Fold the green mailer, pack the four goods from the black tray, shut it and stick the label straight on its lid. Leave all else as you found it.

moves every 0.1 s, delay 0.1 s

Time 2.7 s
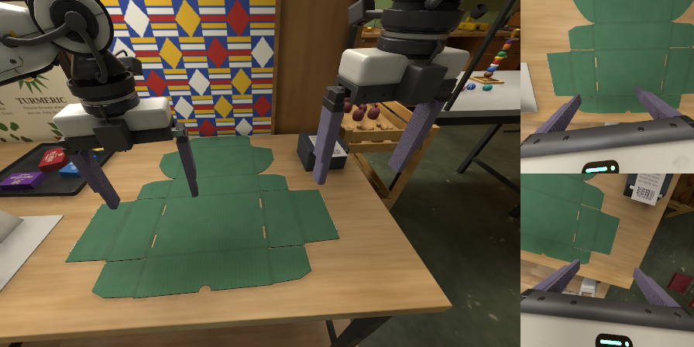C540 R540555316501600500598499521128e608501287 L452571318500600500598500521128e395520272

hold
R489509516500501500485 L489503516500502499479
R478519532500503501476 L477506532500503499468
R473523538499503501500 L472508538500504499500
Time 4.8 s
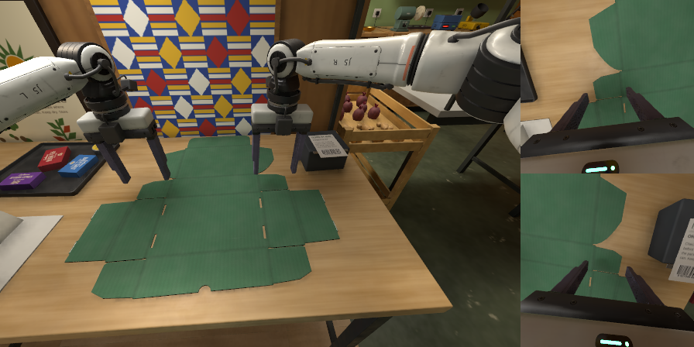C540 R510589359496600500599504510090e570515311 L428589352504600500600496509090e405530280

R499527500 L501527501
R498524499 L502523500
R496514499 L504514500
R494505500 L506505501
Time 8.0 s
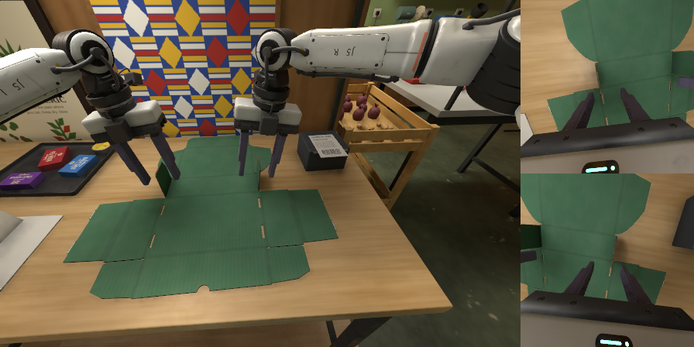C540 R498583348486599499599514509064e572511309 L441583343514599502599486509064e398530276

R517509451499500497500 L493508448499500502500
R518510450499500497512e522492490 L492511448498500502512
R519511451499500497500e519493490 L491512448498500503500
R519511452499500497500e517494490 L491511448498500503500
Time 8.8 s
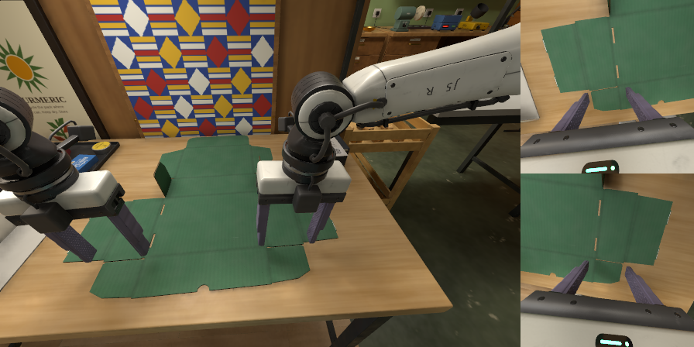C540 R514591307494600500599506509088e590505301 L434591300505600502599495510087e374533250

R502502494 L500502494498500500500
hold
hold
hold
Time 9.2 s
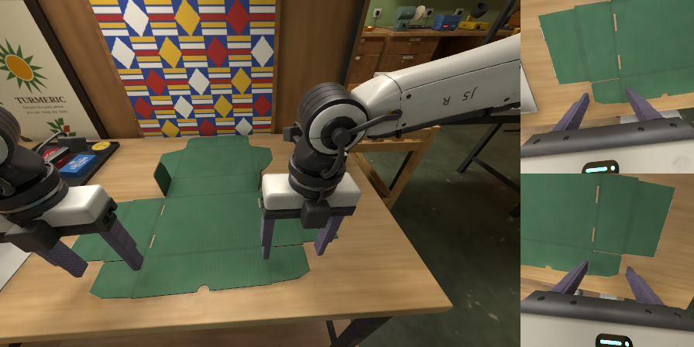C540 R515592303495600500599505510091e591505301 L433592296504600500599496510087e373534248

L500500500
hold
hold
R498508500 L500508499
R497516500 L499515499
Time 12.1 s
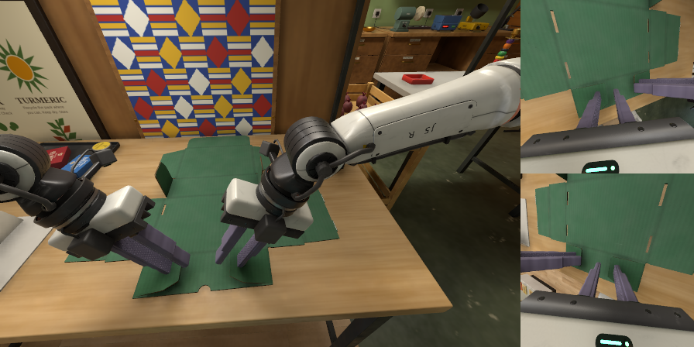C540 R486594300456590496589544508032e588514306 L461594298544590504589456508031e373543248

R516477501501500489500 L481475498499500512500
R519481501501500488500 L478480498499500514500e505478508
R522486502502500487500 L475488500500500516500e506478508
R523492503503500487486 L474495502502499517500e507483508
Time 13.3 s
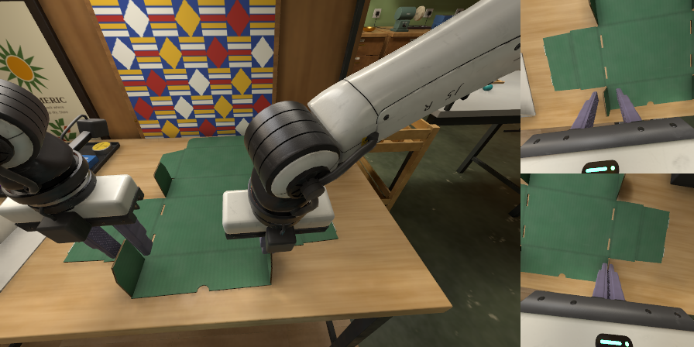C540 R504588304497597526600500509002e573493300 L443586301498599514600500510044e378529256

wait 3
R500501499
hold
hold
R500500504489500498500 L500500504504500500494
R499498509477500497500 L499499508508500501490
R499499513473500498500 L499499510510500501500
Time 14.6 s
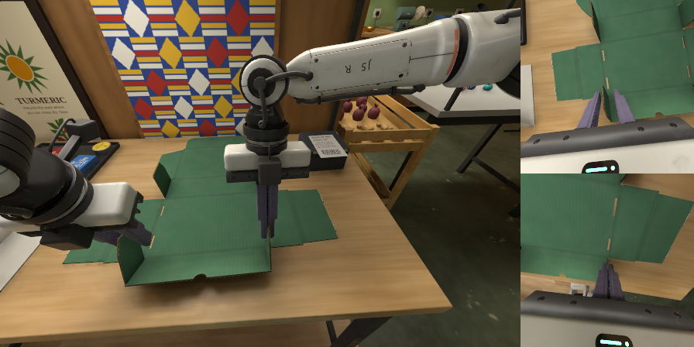C540 R503587310503596472600500510002e574508308 L442586306497594533600500509027e377530253

R499505512474500497500 L499499509510500501500
R499507512475500498500e463533511 L499500509509500500500
R499507511476500498500 L499500509509500500473
R499506507485500499500 L500499506506500501500
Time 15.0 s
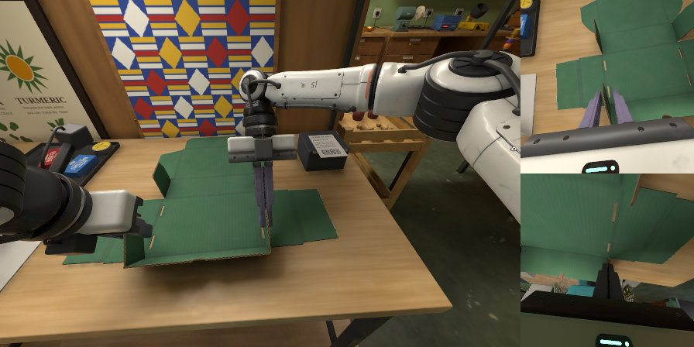C540 R503588315506577436600500510002e561522314 L442586310496588546600500509016e375531251

R499504502495500500500 L500499502
L500499501501501500500
R500503500499501500534
hold
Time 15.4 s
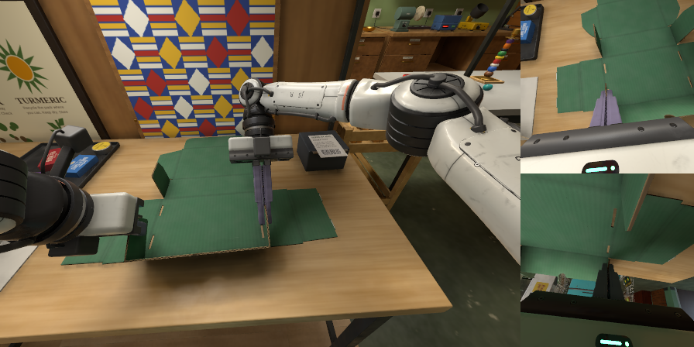C540 R503588317507571430600500510002e554528315 L442586311495587549600501509002e375531251

R500503500
hold
L500501499
hold
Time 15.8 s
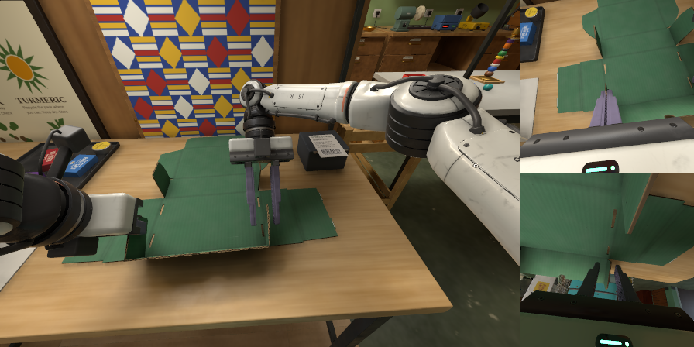C540 R503589316506571430600500509036e554529315 L442585312495586550600500509002e375531251

R500500501501500500508
R498498516509500501500 L499503502493500499500
R497495536518500502500 L499506506486500498500
R496494547523500502500 L499506508482500498500
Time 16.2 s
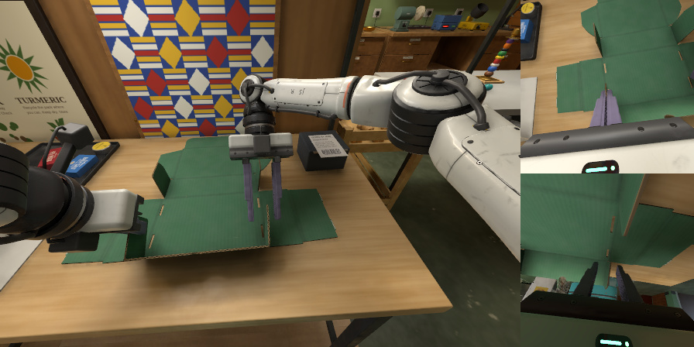C540 R502588322506577436600501509044e554528314 L441586312496589545600500509002e375531251

R495497549524500502500 L500506508482500499500
R495500549523500502500e496482495 L500506507483500499500
R495501548522500502484e497485496 L499507507484499498500
R495501547521501502500 L499508507483499499500
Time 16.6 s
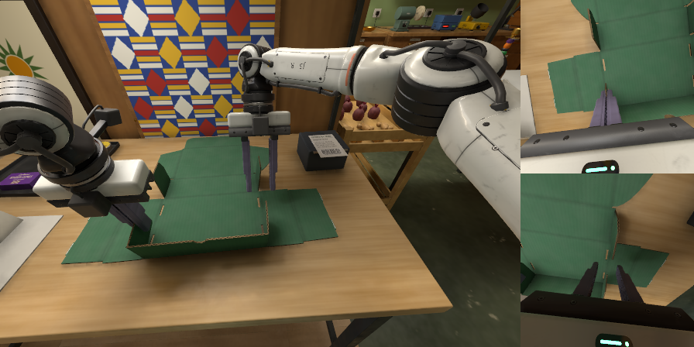C540 R500587343503594466600500510044e552520313 L441588315498598519600500509002e380531259

R495503544518501502482 L499508507483500499500
R496506541514500501500 L499506504489500499500
R497508536510500500460
R498505523506500500474 L500500500
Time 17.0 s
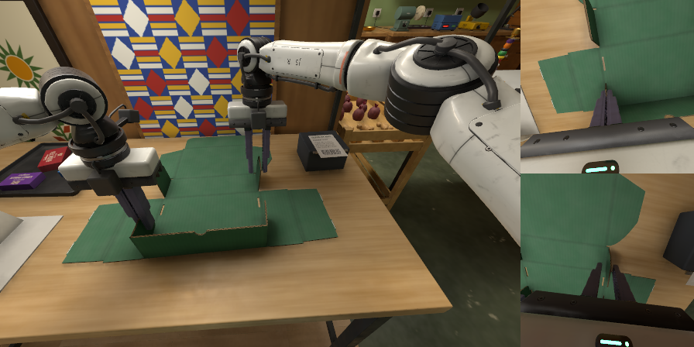C540 R498589362501599490600500509015e549519312 L441591318500600499600500509002e387532266

R499502509
hold
hold
hold
R503500502508502500500
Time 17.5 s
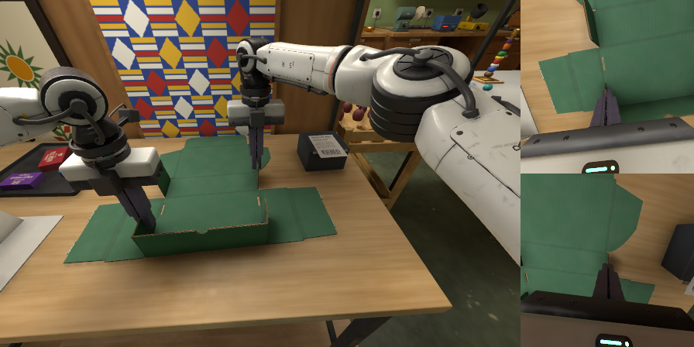C540 R497589365500600492599501511002e544521312 L441591318500600501600500510002e387532267

R503497499515502501500
R503495496517502501500
R504495494519502501500e535470490
R504494492522502502500e533467486
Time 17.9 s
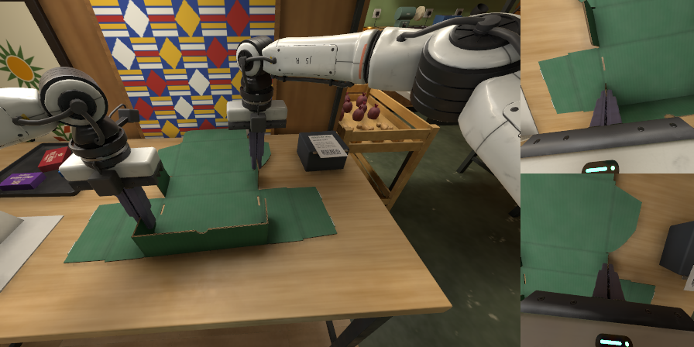C540 R498588364499600508599500510002e556513311 L441591318500600501600500510002e387532266

R505493490525502503500
R506494488527502503500 L500500499
R509495487527502503500e516475484 L503500500498501500500
R512497488527502503500e513489491 L506500501
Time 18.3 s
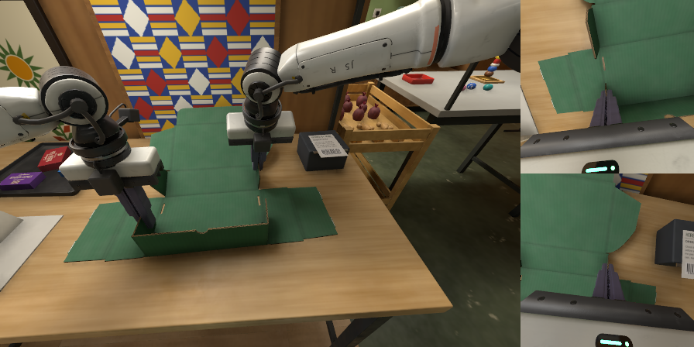C540 R499584359495590543599501510002e568499304 L441591318500600501600500510002e387532267

R516499489526501503500e511501498 L509500503499501500500
R519501490526502502500e508513507 L512500505
R521502492525503502500e500518511 L515500506499502500500
R523503494524503502500 L517501508
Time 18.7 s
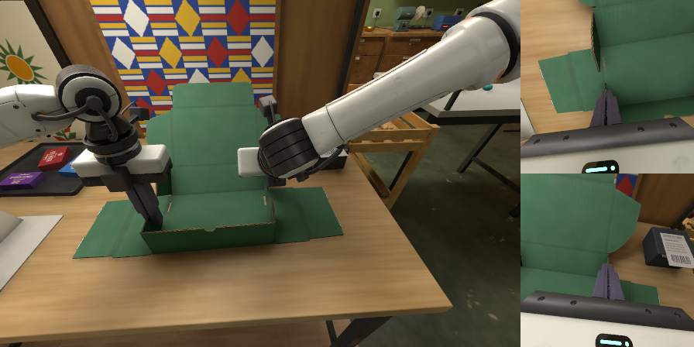C540 R504583353492566575599501510002e574498303 L445591320500600500600500509002e390531270

R524503496519503502500 L519501509499502500500
R524503500512503502500 L519500508
R523502503506503501500 L518500508500501500500
R521502505 L517500508500501500500
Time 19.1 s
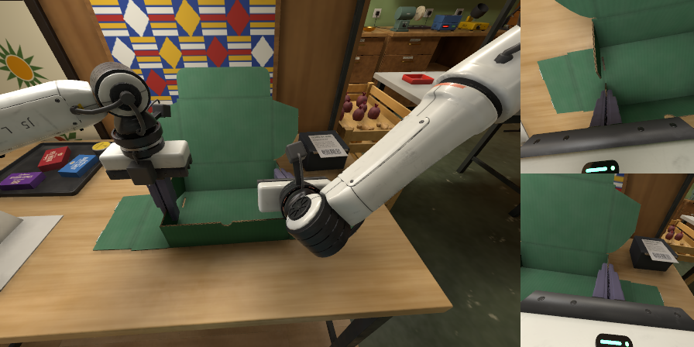C540 R513583351491542590600502509002e573505307 L453591324500600499600500506002e397531275

R517502505 L514500506500502500500
R512502504e511505499 L508500504
R508502502e508507501 L504500502
Re503504501
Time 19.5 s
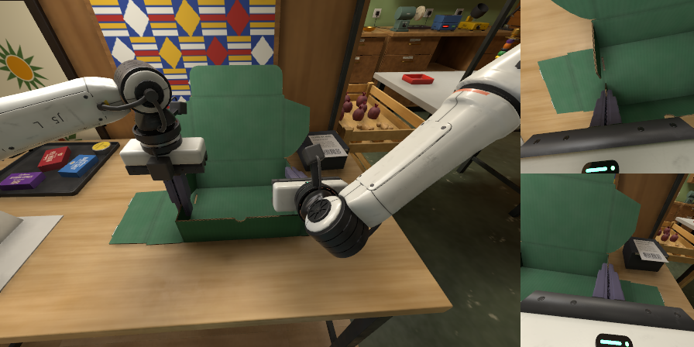C540 R519583353492541591600502508002e579505306 L459591327500600500600500504002e402531278

L500501500
hold
hold
R502506496500502500508
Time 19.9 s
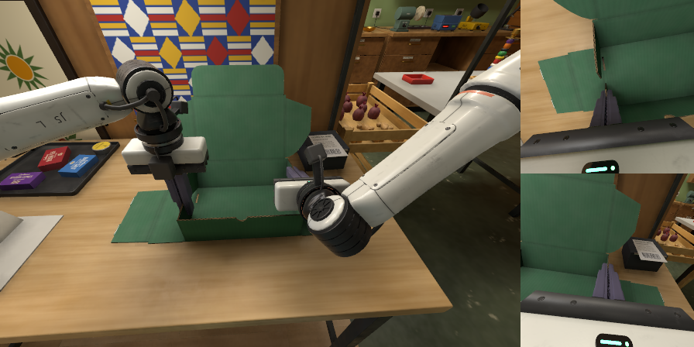C540 R519583353492541591600502508002e580506306 L460591327500600500600500505002e403531279

R502510492
R501514489499502499500
R501517487
R501517488496500499500
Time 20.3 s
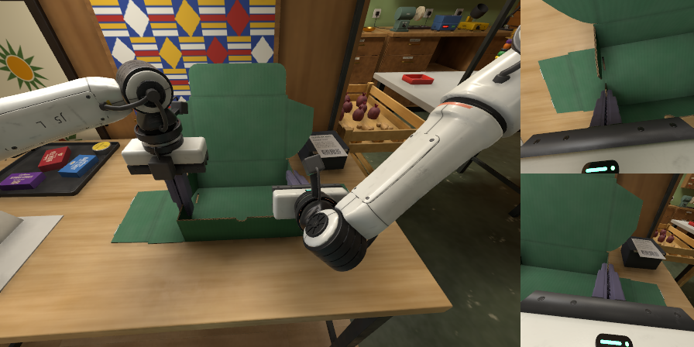C540 R519585351494538592600501506003e576508308 L460591327500600500600500504002e402531279

R501517489
R500514492
hold
hold
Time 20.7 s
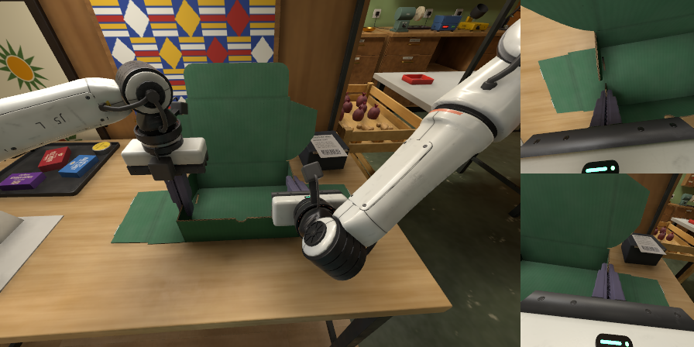C540 R519587349494539592600500506003e574510309 L459591327500600500600500504002e402531279

R501514491496500499506
R501516489493500499500
R501517488492500499500
R500517488492499499500
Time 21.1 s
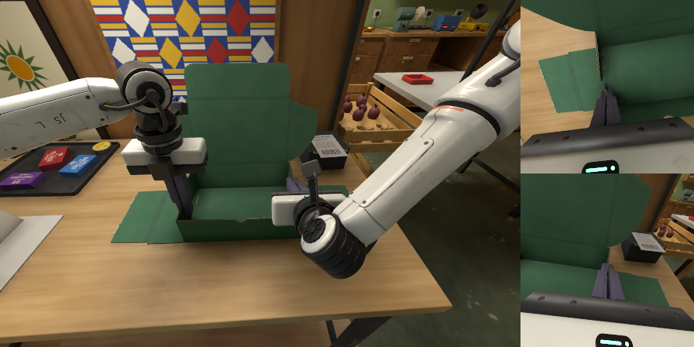C540 R520587348496542591600500505003e574509309 L459591327500600500600500504002e402531279

hold
R500515490
hold
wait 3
R500506500488500499490e518494493
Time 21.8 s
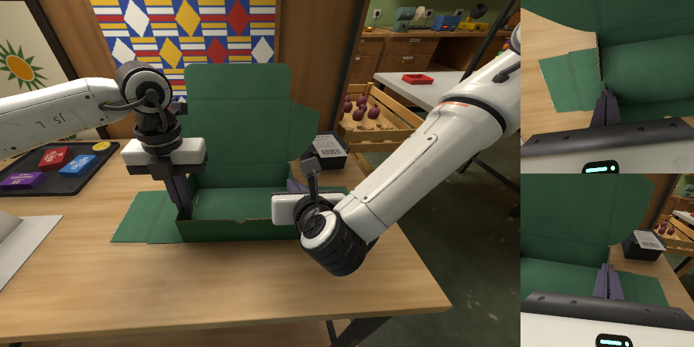C540 R520588347496545589600500504002e575509308 L459591327500600499600500504002e402531279

R500498508480501499500e535490486
R500494513477500499500e535489483
R500494512478500500500
R499496511479500500500
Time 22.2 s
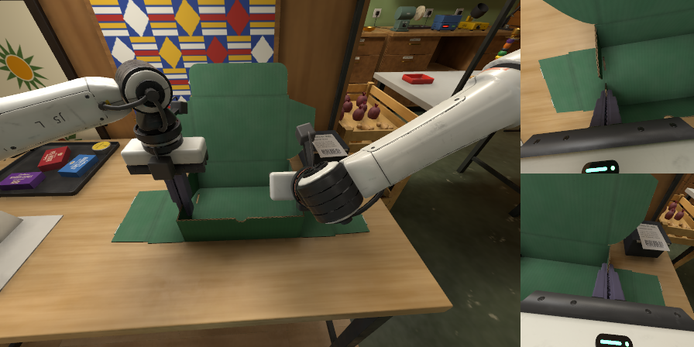C540 R520587350498566575600499503002e586505303 L460591327500600500600500504002e402531278

R499497511480500499500
R499498511479500499500
R499499511481500500522
R499499506489500500500
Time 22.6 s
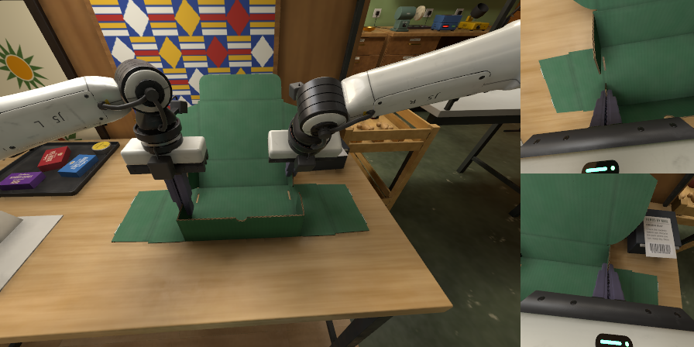C540 R519585355499587548600499503002e588503301 L460591327500600500600500504002e402531278

hold
R500500501501500500500
R501500501500500500500
R501500503495500500500
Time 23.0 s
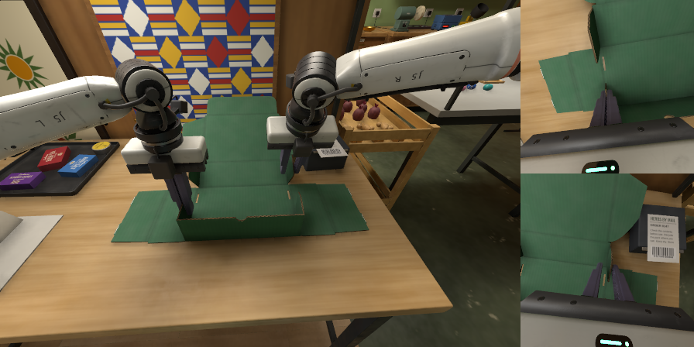C540 R519585357499592539600500504024e587504302 L460591327500600500600500504002e402531279

R500499504490500500500
R499499505488500500500
R499498504489500499500
R500499502493500499500
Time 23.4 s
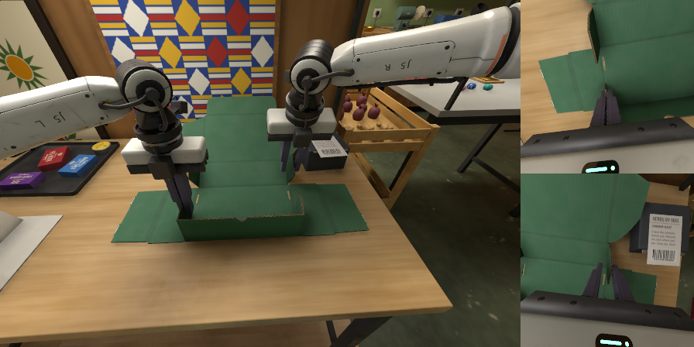C540 R519584358499596527600500504024e585506304 L460591327500600500600500504002e402531278

R500499501496500500500
hold
hold
hold
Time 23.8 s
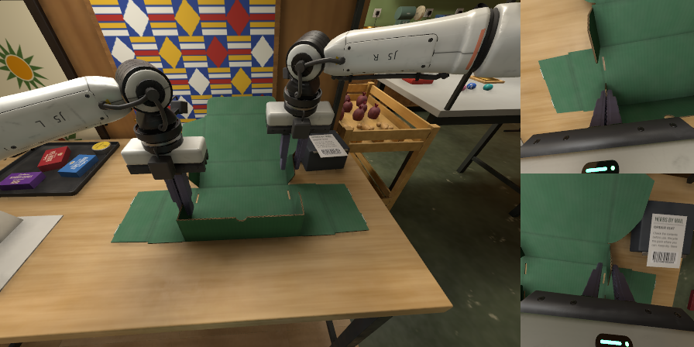C540 R519584359499598519600500504024e582507305 L460591327500600500600500504002e402531278

hold
hold
R500500501
hold
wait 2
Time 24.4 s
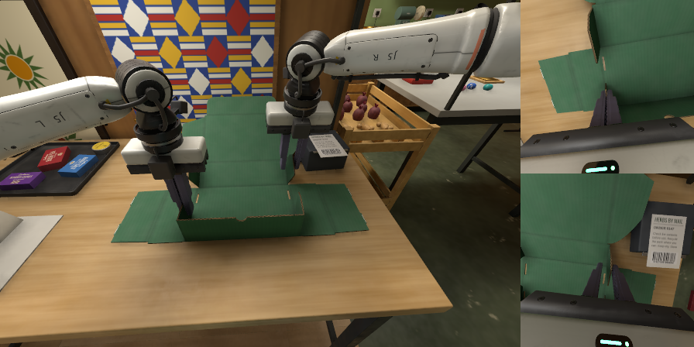C540 R519584359499598519600500504024e582507305 L460591327500600500600500504002e402531279

R501501508492499499500
R500502514485499499476
R499503510488499500500
hold
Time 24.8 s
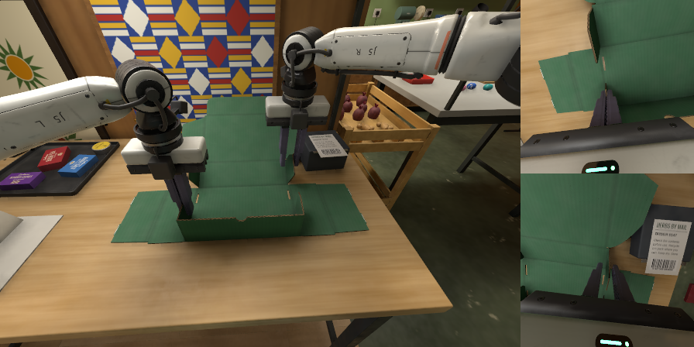C540 R519585363500600506600500505024e576510308 L460591327500600500600500504002e403531278

hold
R500500499502500500500
R501499495511500500500e517487491
R501498490520500500500e529479483
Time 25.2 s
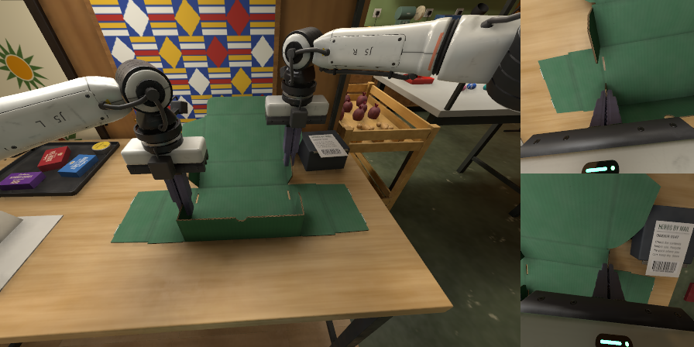C540 R519584362500600507600500505002e575511309 L460591327500600500600500504002e403531278

R502499487524500501500e530480481
R502500486524500501500
R503502486523500501500
R503504486522500501500e511497494
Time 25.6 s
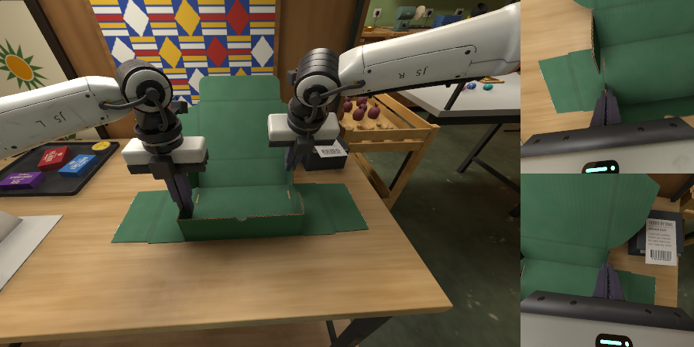C540 R519584357498589545600500505002e587502301 L460591327500600500600500504002e402531279

R503506486523500500500e506509503
R502507487523501500500
R502508488521501500500
R502509490518500500500
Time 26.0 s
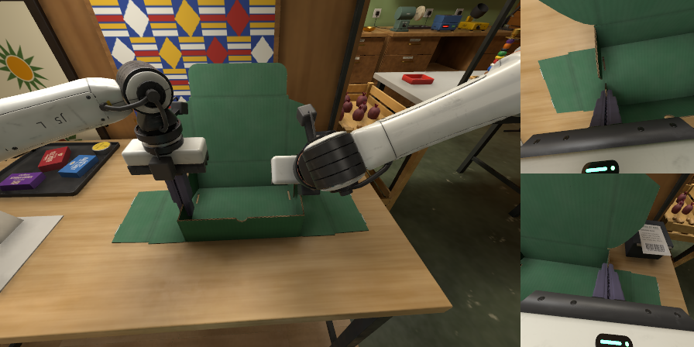C540 R520585351496566575600500505002e589504301 L460591327500600500600500505002e402531279

R502510492513500500500
R501510494508501500500
R501511495503501499500
R501512496499500499500
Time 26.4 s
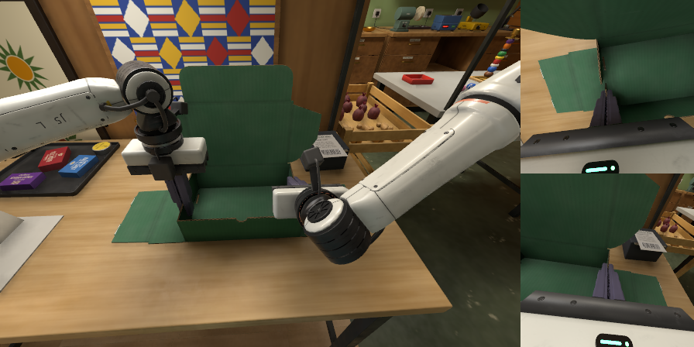C540 R520587348495547588600501505002e582510307 L460591327500600500600500505002e402531279

R501512496
R501512497
hold
hold
L500500500499500500526
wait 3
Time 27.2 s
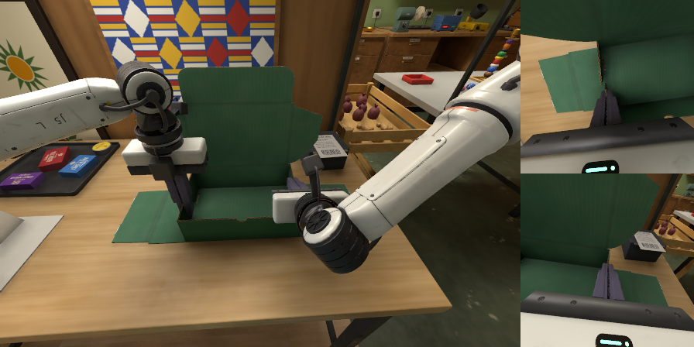C540 R520587347495545589600501505002e580512308 L460591327500600500600500505002e402531279

hold
hold
L500493501
L500477501
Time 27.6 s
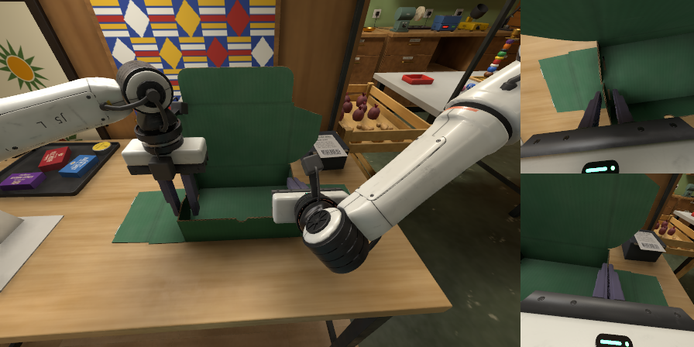C540 R520587347495545589600500505002e580512308 L460591327500600500600500505028e403531279

L497467503
L490470505500499500500
L481479509
L471489512
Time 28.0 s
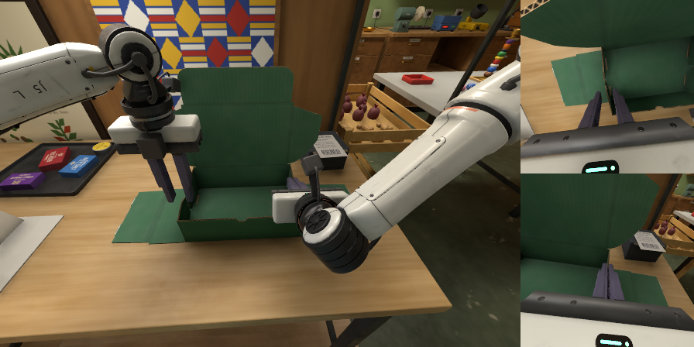C540 R520587348495545589600500505002e580512308 L457579328500600500600500505028e403526278

L463499514500500500495
L458507516
L456512516500500501480
L456515516
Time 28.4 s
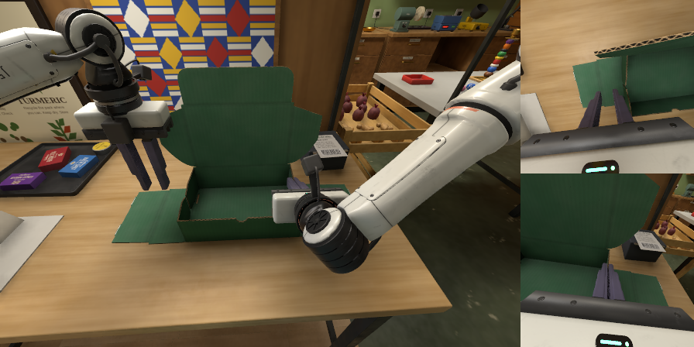C540 R520587347495545589600500505002e580512308 L442578334501600500600499505023e398526275

L458518516500500500495
L460521515
L465523512
L472522510
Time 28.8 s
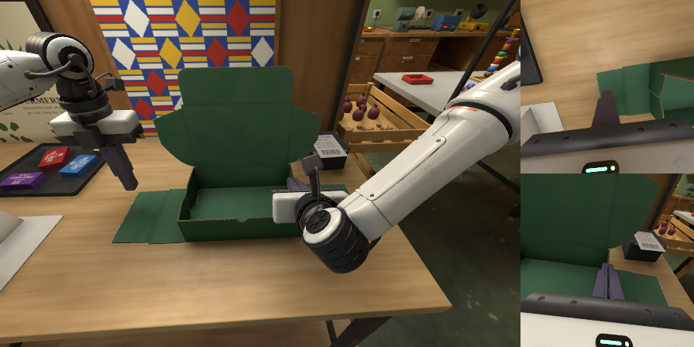C540 R520587347495545589600500505002e580512308 L424585340501600499600499505000e394530273

L480518507
L489511504
L495506502
L498503501
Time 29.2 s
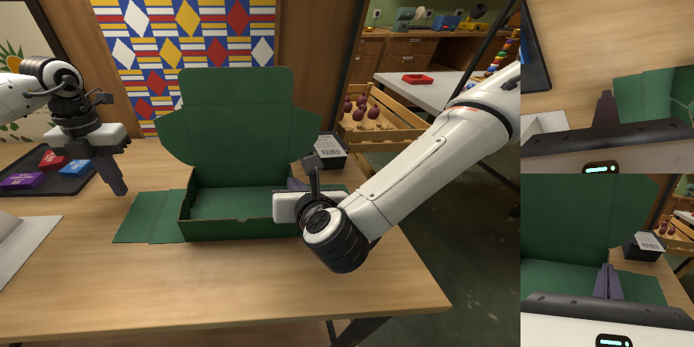C540 R520587347495545589600500505002e580512308 L414593343501600500600499505000e393533272

hold
hold
L501507501
L501514501
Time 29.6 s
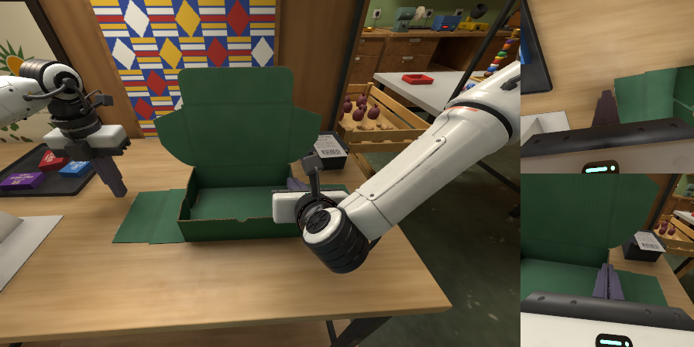C540 R520587347495545589600500505002e580512308 L414593343500600500600500505000e392533272

L501517500
L501516500
L505510501
L508502501
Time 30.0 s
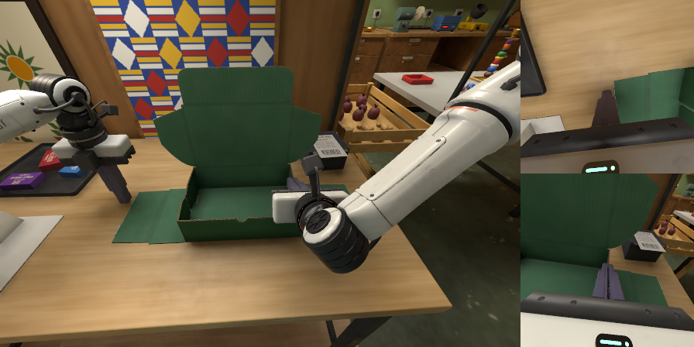C540 R520587347495545589600500505002e580512308 L414600343500600500600500505000e392536272

L510491501501500499500
L509480501502500496500e497488497
L512475502503500492500e494490494
L515477502505500490500e491494492
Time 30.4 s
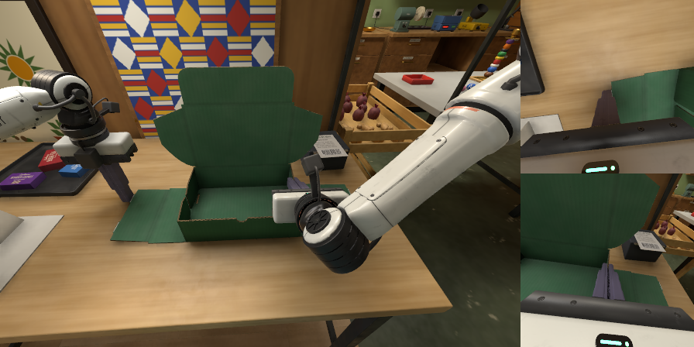C540 R520587347496545589600500505002e580512308 L417596343502600501600498506000e392534271

L517482502506500488500e488500489
L518485502507500486500
L520489502507500484500
L520492502507499484500
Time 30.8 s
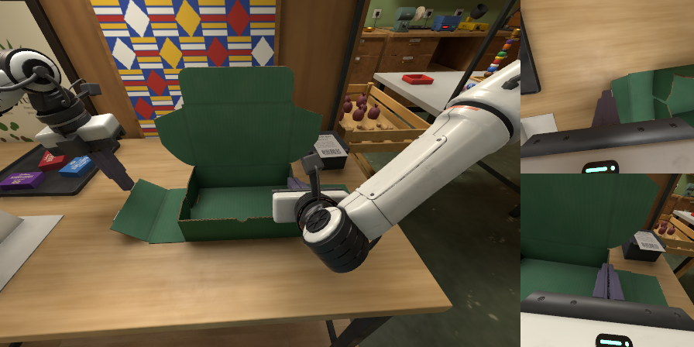C540 R520587348496545589600500505002e580512308 L421587344517598510598482506000e387533267

L520494502507498485500
L518496502507498486500
L517506502507498489500
L515516502508496493500
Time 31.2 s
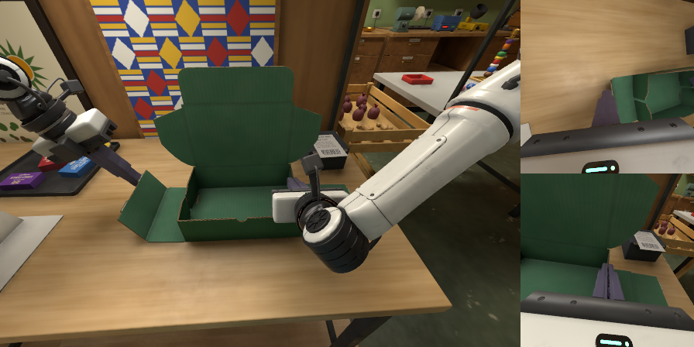C540 R520587347495545589600500505002e580512308 L429584344537590521592461505000e381538260

L511520501510495496500
L508516500512494497538
L509502500510495493500
L513487501506497490540
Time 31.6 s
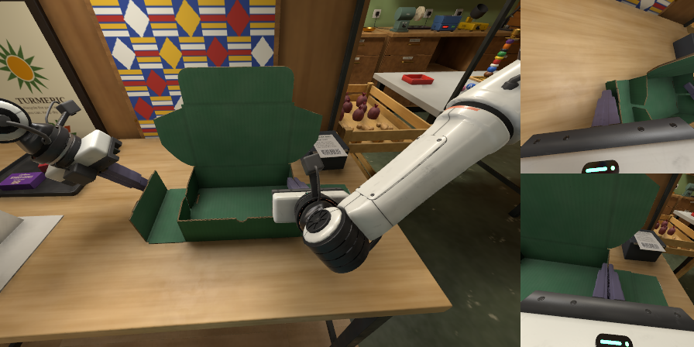C540 R520587347495545589600500505002e580512308 L434590344542583538588453505000e375544251

L518482502503498492540
L523482502502499495533
L527486503501500497500
L529491503500500499485
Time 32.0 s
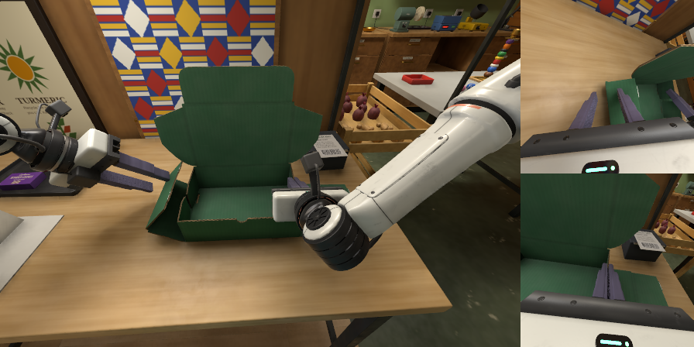C540 R520587348496546589600500505002e580512308 L441584344549575545582443505049e374545249

L529495503501499502500e508492515
L528499503503498504481
L522502504505497507500
L516503504506496510500
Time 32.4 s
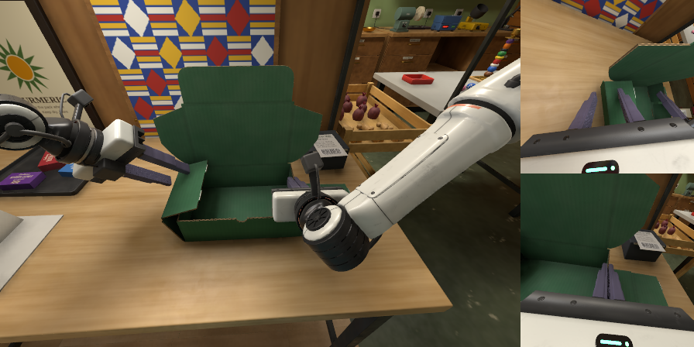C540 R520587348496546589600500505002e580511308 L453580345546574548583445505048e377542254

L510505504507496513500
L506507504508496515500
L503509504508496516500
L501510504507497516500
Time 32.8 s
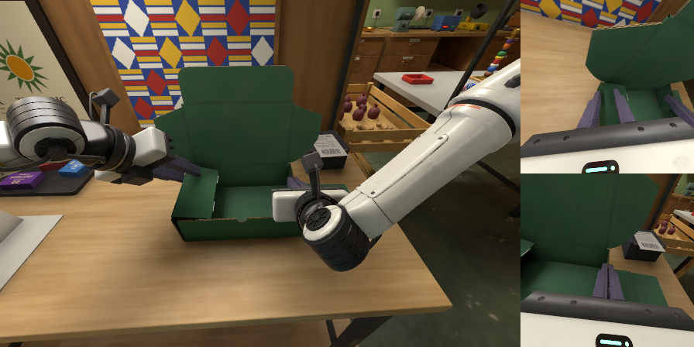C540 R520587348496546589600500505002e580511308 L459581347530575559592460504031e381539260

L500511504507497516500
L500513504507497515503
L500517503506498514500
L499521503505499513500
